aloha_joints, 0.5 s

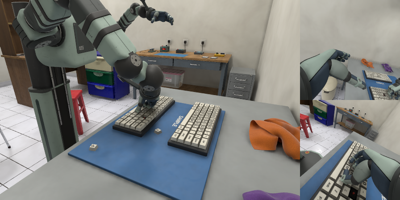R joints 118 26 3 85 -36 -53 -60, 451 -200 33, -43 11 -89, 25 97 0, 15, tips 14 20 91, 14 58 91, 6 37 62, -8 34 55. L joints 150 92 64 130 43 -9 -3, 446 223 343, 22 -88 -42, -98 -20 -9, 81, tips 13 10 103, 18 -89 104, 3 -89 105, -11 -90 102. Torso joints 686. Base. Camera 620 -776 311, -21 90 -37, 97 23 0
[2.616, 1.607, 1.120, 2.263, 0.743, -0.160, -0.044, 1.00, 0.013, 0.010, 0.103, 0.018, -0.089, 0.104, 0.003, -0.089, 0.105, -0.011, -0.090, 0.102, 2.052, 0.456, 0.044, 1.478, -0.630, -0.919, -1.053, 0.18, 0.014, 0.020, 0.091, 0.014, 0.058, 0.091, 0.006, 0.037, 0.062, -0.008, 0.034, 0.055, 0.686, 0.000, 0.000, 0.000]

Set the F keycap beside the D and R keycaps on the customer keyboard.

[2.616, 1.606, 1.120, 2.263, 0.743, -0.159, -0.043, 1.00, 0.013, 0.010, 0.103, 0.018, -0.089, 0.104, 0.003, -0.089, 0.105, -0.011, -0.090, 0.102, 2.149, 0.501, 0.007, 1.481, -0.626, -0.925, -1.032, 0.19, 0.014, 0.020, 0.090, 0.014, 0.058, 0.091, 0.006, 0.037, 0.062, -0.008, 0.034, 0.055, 0.686, 0.000, 0.000, 0.000]
